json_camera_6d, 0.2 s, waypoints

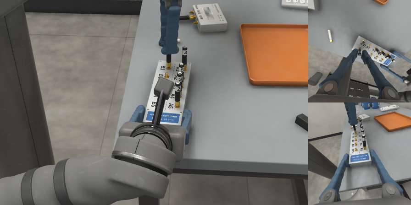R 16 27 887, 14 -24 96, 99 9 -12, 69. L 29 -117 967, 1 78 63, 16 62 -77, 13. Camera 604, -1 -78 -63
{"right": {"position": [0.016, 0.027, 0.887], "rotation": [0.053, -0.968, -0.247, 0.989, 0.085, -0.121], "gripper": 0.069}, "left": {"position": [0.029, -0.117, 0.967], "rotation": [0.987, -0.107, 0.119, 0.159, 0.621, -0.767], "gripper": 0.013}}

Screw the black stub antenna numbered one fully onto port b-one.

{"right": {"position": [0.015, 0.028, 0.886], "rotation": [0.052, -0.968, -0.247, 0.989, 0.083, -0.119], "gripper": 0.059}, "left": {"position": [0.029, -0.116, 0.967], "rotation": [0.711, -0.447, 0.543, 0.703, 0.442, -0.557], "gripper": 0.013}}
